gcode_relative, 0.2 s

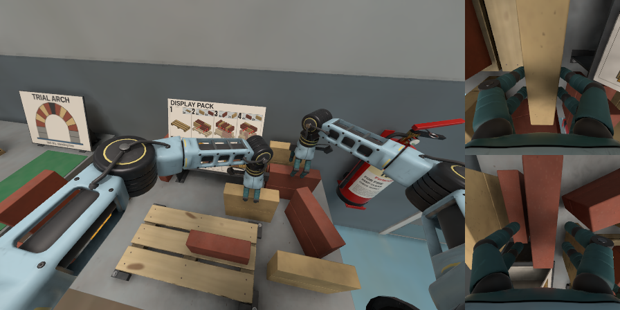R 539 -303 223, 0 0 -100, -97 26 0, 66, tips 19 -41 131, 19 41 131, -19 41 131, -19 -41 131. L 450 -102 195, 0 0 -100, 97 -25 0, 43, tips 19 29 130, 19 -30 131, -19 -30 131, -19 30 131. Base. Camera 138 -9 719, 70 -5 -71, -7 -100 0

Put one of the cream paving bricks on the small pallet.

T1 G91 G1 X0.5 Y-0.2 Z-0.4 A0.0 B0.0 C0.0 S66.6
T2 G91 G1 X-15.0 Y20.4 Z9.2 A0.0 B0.0 C0.0 S28.2
